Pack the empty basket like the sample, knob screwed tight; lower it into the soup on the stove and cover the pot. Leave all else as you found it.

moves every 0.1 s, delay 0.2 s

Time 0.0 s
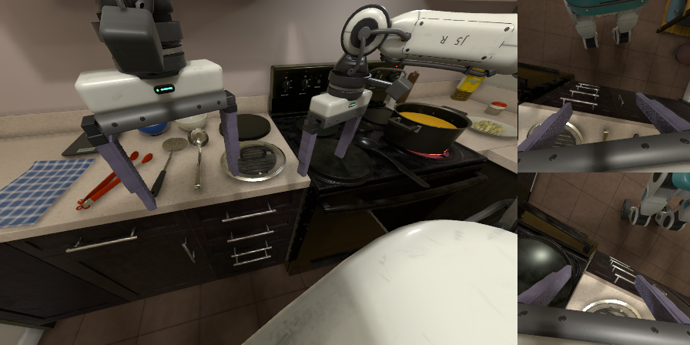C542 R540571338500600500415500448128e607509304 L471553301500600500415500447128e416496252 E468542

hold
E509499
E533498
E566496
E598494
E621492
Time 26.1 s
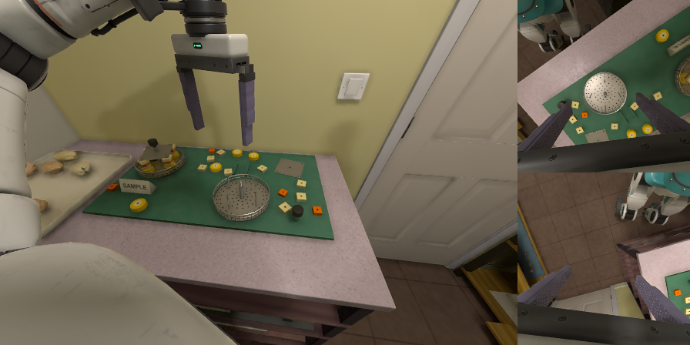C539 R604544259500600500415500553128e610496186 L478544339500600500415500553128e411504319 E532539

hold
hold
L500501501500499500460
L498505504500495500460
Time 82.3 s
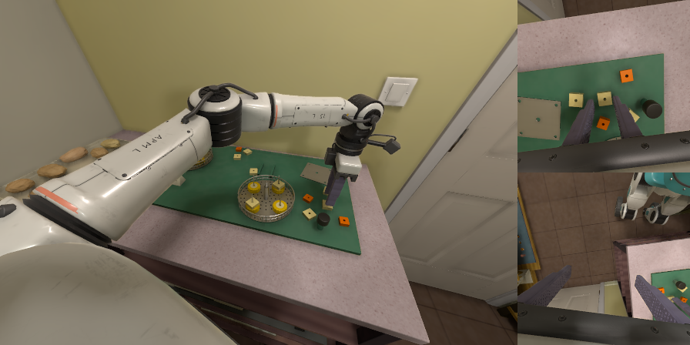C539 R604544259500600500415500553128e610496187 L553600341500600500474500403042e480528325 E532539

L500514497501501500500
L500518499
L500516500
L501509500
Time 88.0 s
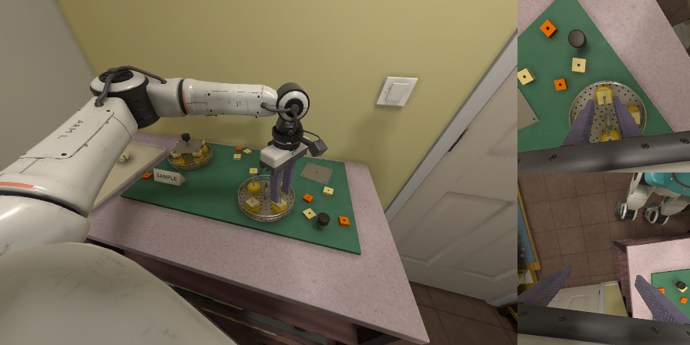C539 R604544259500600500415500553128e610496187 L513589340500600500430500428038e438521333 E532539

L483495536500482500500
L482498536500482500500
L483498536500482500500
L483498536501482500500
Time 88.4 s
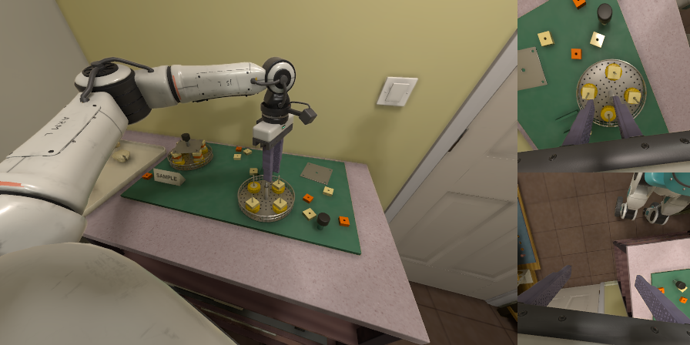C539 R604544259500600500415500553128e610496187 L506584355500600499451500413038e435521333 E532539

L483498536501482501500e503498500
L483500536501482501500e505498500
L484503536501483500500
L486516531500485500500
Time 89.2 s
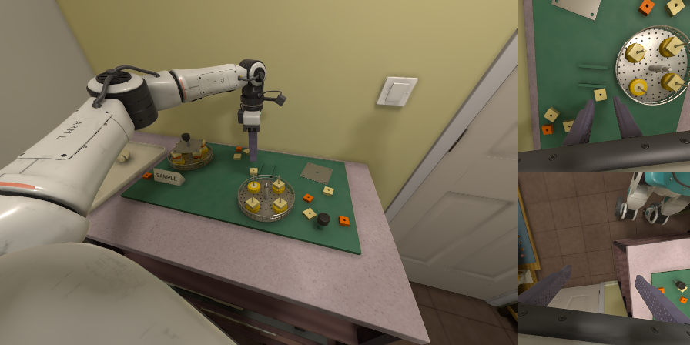C539 R604544259500600500415500553128e610496187 L494590383500600499496499400038e438525334 E532539

hold
L500501500
hold
hold
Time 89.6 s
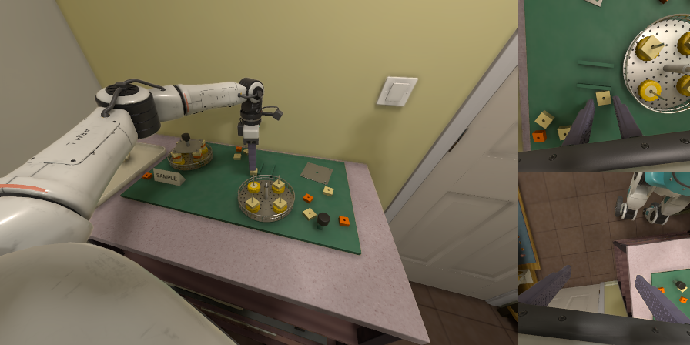C539 R604544259500600500415500553128e610496187 L493599384500600500498500400038e437529334 E532539

L501500500500500500504
hold
L500504499
L500512499
L500517500
L500517500
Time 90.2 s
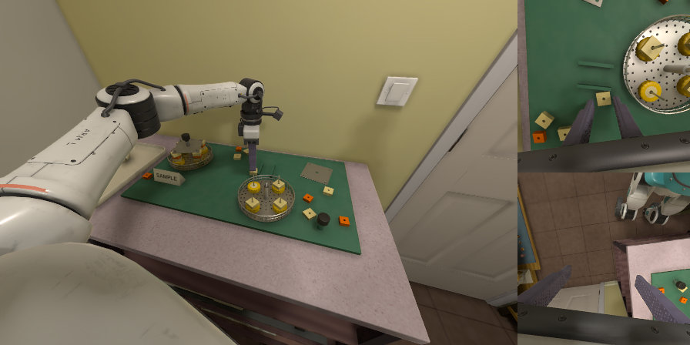C539 R604544259500600500415500553128e610496187 L493601384500600500498500400041e437530334 E532539

L500512500
L500506500
L500501500501500500500
hold
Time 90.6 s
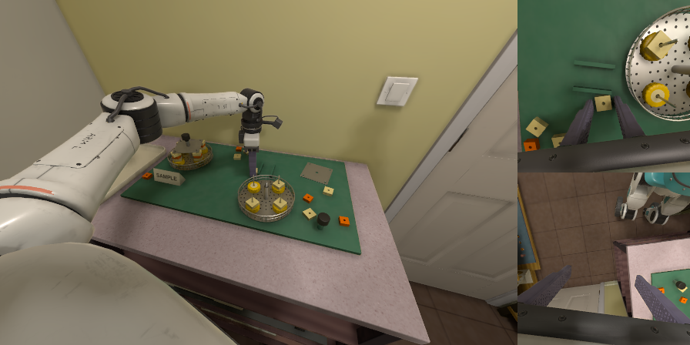C539 R604544259500600500415500553128e610496187 L493607384500600500498500400042e437532334 E532539

hold
L500500500500500500484
hold
hold
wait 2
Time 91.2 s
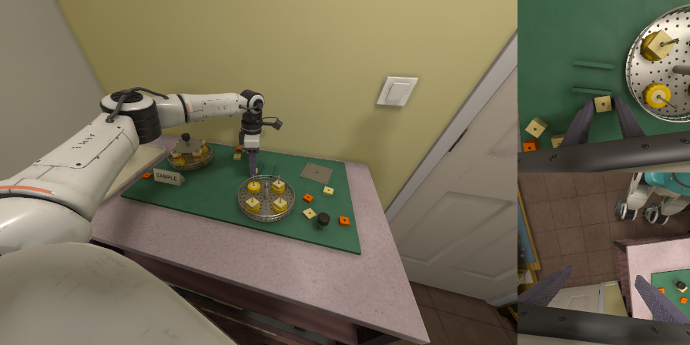C539 R604544259500600500415500553128e610496187 L494607384500600501498501400042e437532334 E532539

hold
L500495500
L500487501500500500495
L500476499500502500500
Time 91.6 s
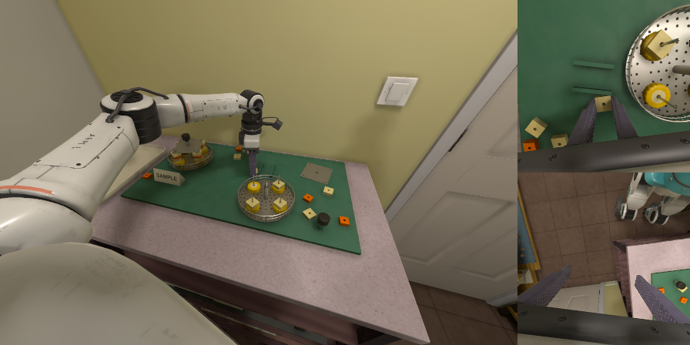C539 R604544259500600500415500553128e610496187 L493607384500600500498500400029e437532334 E532539

L500465494500505500500
L500465489500509500500
L500474485499513500500
L501484484499516500500
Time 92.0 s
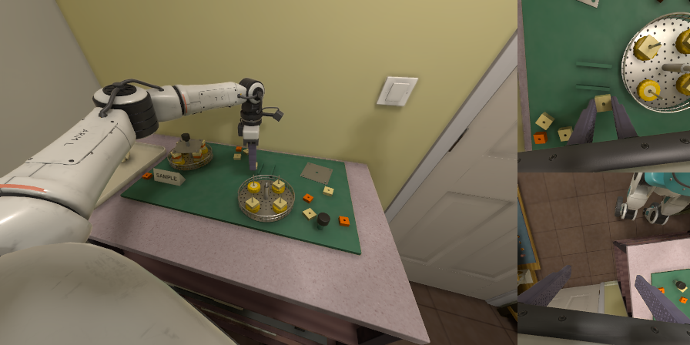C539 R604544259500600500415500553128e610496187 L494595382500600501492501400029e435526334 E532539

L501490483499517501500e492492497
L501493482500517501500
L501495482500517500500
L500497482499517500500
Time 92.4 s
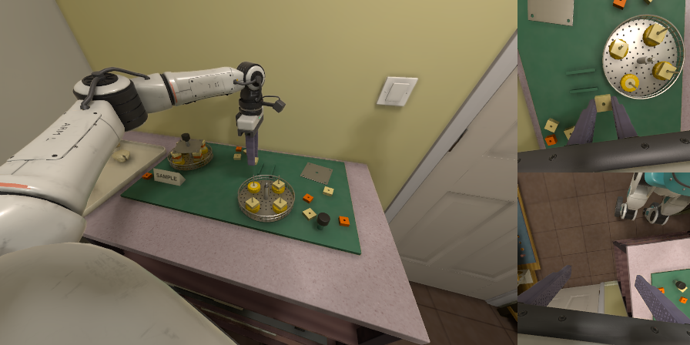C539 R604544259500600500415500553128e611496187 L494588375500600500468500405029e431523332 E532539

L500497483499517500500
L501497483499517500500
L501497482499517500500
L501497483500516500500
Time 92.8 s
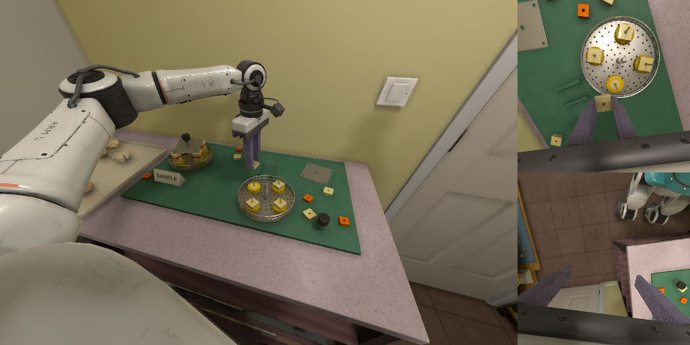C539 R604544259500600500415500553128e611496187 L494587367500600500445500417029e427523332 E532539

L500497486500513500500
L500498491499509500500
hold
L500501499
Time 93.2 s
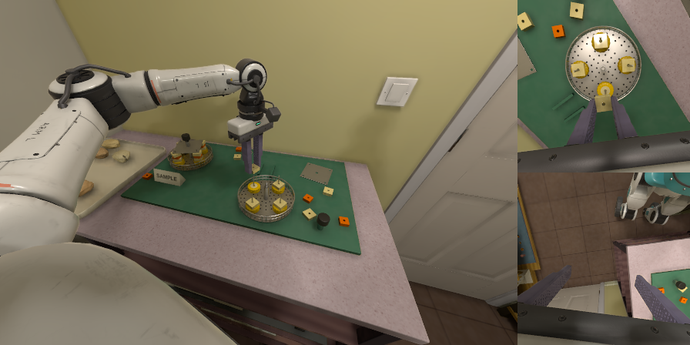C539 R604544259500600500415500553128e611496187 L494585360500600500428500431029e425523331 E532539

hold
hold
L500505499
L500511498
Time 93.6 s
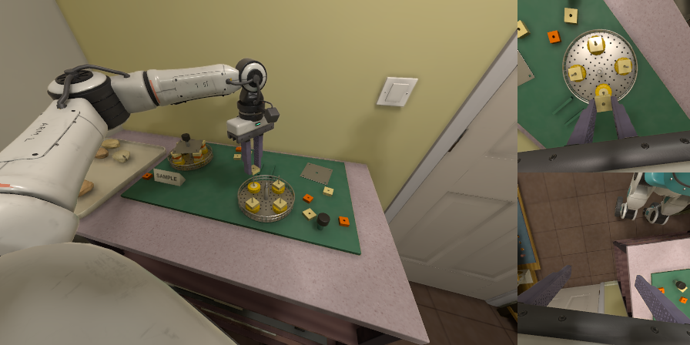C539 R604544259500600500415500553128e611496187 L494585360500600499426500432029e425523331 E532539

L500513499
L501514500
L500519500
L499527500
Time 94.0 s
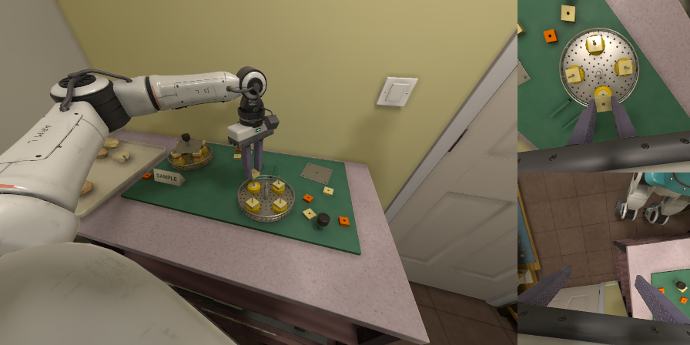C539 R604544259500600500415500553128e611496187 L494590359500600500426500432029e425525332 E532539

L500534500e500509501
L500534499
L499527499
L499519499500500500500
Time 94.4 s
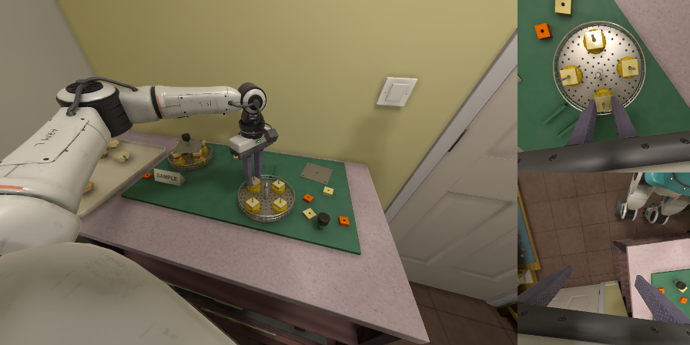C539 R605544259500600500415500553128e611496187 L494600360500600500426500432029e425528332 E532539

L499510500
L499505500
L500503500
hold
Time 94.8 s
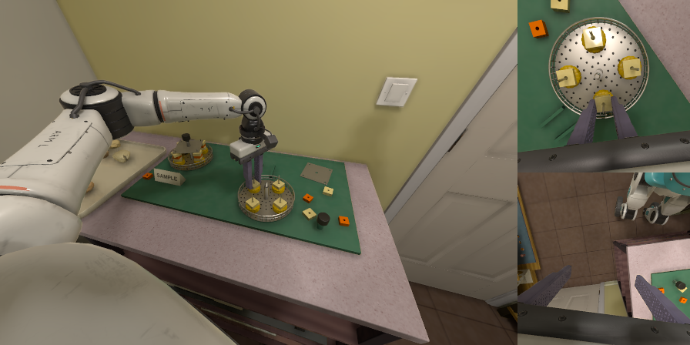C539 R604544259500600500415500553128e610496187 L494601360500600500426500432029e424528332 E532539

hold
L500503500500500500510
L500503500500500500509
hold
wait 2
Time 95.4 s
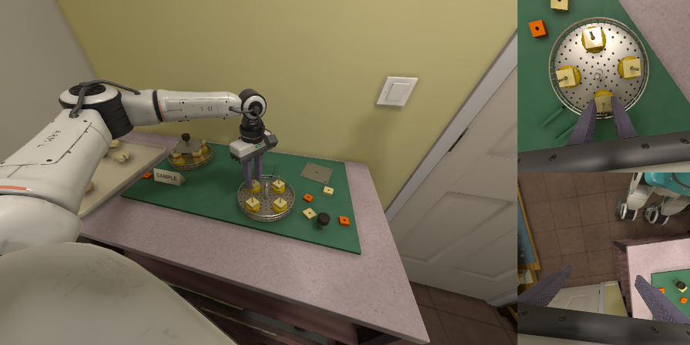C539 R604544259500600500415500553128e610496187 L494601359500600500426500432038e425528332 E532539

hold
L500496500
L500486500
L502472499
L506459498
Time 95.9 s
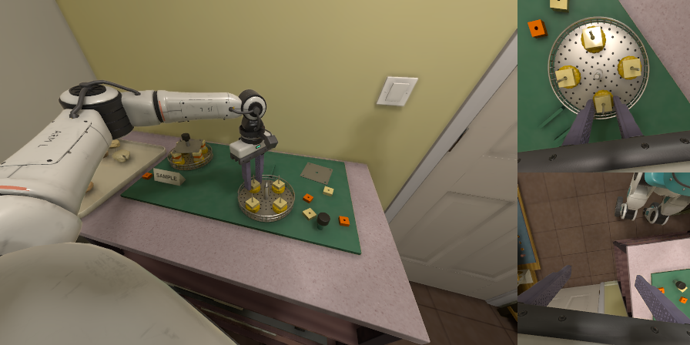C539 R604544259500600500415500553128e610496187 L494600359500600500426500432038e424528332 E532539

L518462496500499500500
L535477492
L548494488500499500500e543490505
L552505487500498500500
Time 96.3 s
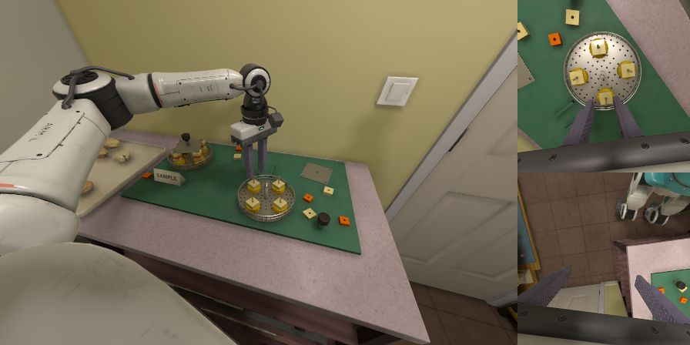C539 R605544259500600500415500553128e611496187 L498586358500600500427500432038e428523332 E532539

L551508488500498500500
L551509488500498500500
L549514488500498500500
L544522489500498499500
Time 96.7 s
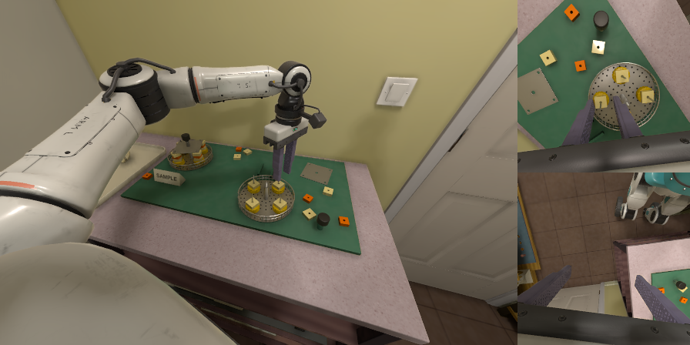C539 R605544259500600500415500553128e610496187 L522587352499600500429499430038e453522332 E532539

L532525492
L516524496
L505518499
L501508500
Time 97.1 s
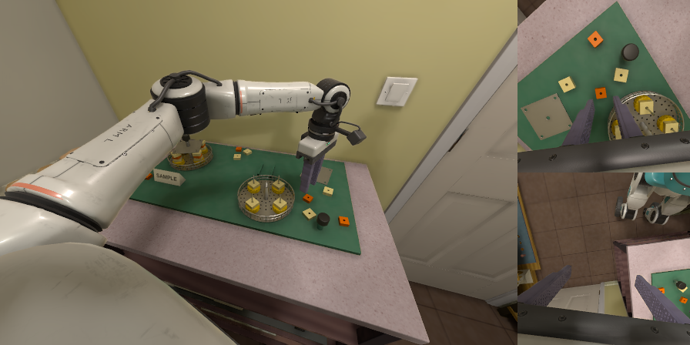C539 R604544259500600500415500553128e610496187 L539596347500600499430499428038e466527330 E532539

hold
L500500501
hold
L500500500
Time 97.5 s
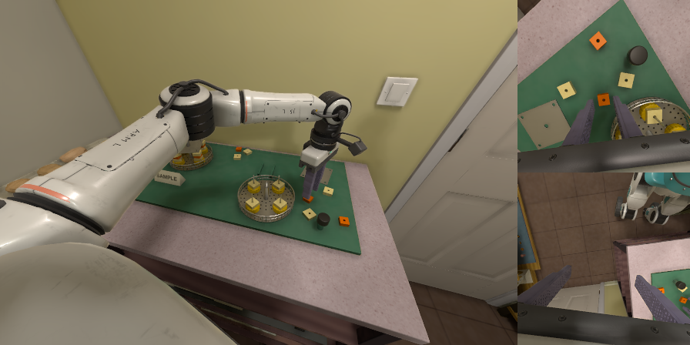C539 R604544259500600500415500553128e610496187 L540599348500600500430500428038e466528331 E532539

L500504500
L499511500501499500500
L499517500
L500518500
